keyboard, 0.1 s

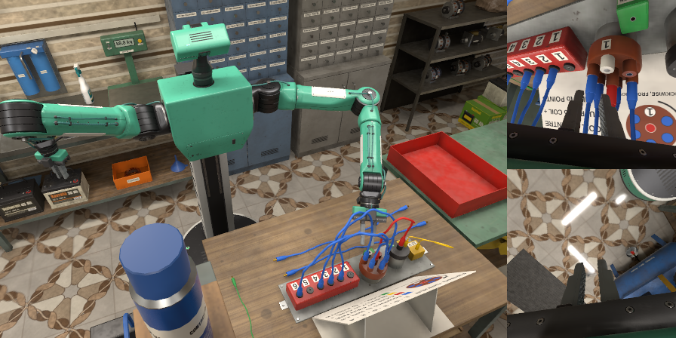R -816 888 1029, 0 100 0, 99 0 -16, 17. L 368 976 730, -11 71 -69, 99 0 -16, 22. Base. Camera 1128, -2 65 76, 100 3 0

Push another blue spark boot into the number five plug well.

L> a10 r12 w6 i2 q2
